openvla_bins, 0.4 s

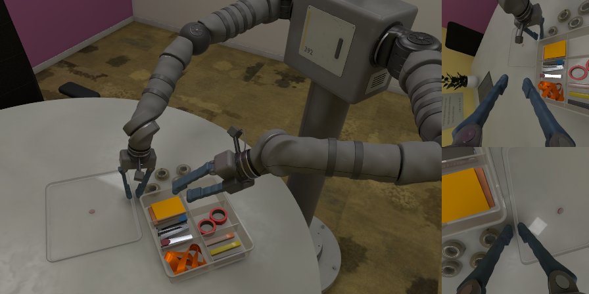R -271 143 1179, -22 78 59, -91 5 -40, 12. L -83 103 885, -81 37 46, 58 47 66, 35. Camera 916, 5 -76 -65

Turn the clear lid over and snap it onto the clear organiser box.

128 129 129 128 128 128 26 128 128 128 128 128 128 72
